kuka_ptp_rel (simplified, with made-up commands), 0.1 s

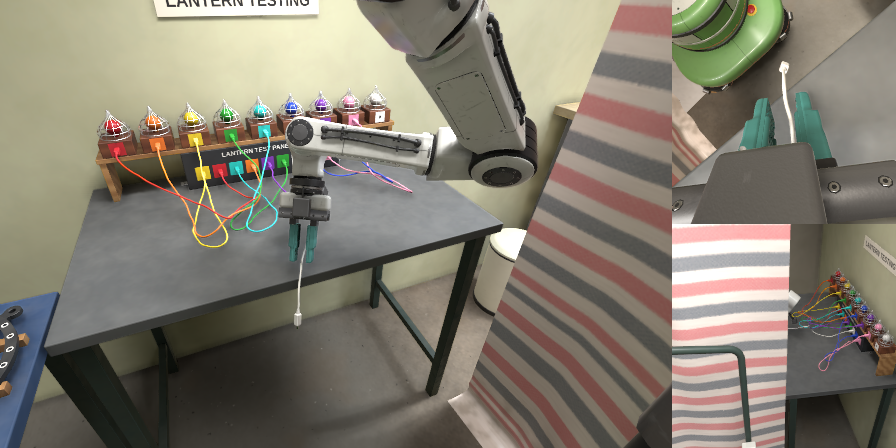R joints 91 49 -134 134 64 -95 -90, 496 35 861, -44 26 -86, 51 86 0, 22. Torso joints 554. Base. Camera -33 187 1309, 76 -33 -56, -39 -92 1

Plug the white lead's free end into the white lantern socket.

PTP_REL {A1 0.11, A2 -0.58, A3 -0.64, A4 -0.51, A5 -1.22, A6 -0.18, A7 -0.59}
